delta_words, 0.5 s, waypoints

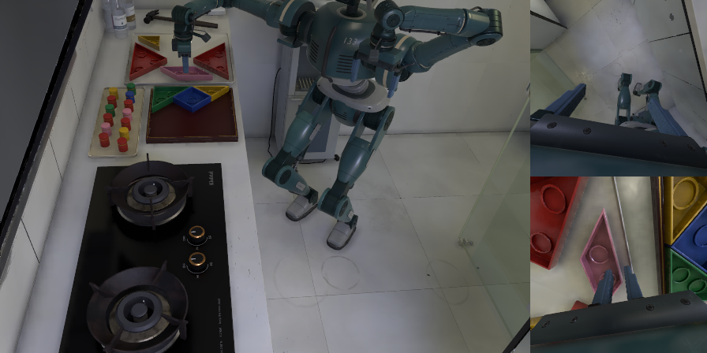R -245 960 1652, 1 100 0, 11 0 -99, 21. L 349 727 1209, 0 100 0, -78 0 62, 110. Base. Camera 1021, 4 67 74, 100 -6 0

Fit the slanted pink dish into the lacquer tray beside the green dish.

R down 31 tipaway 0 L right 0 B500500500
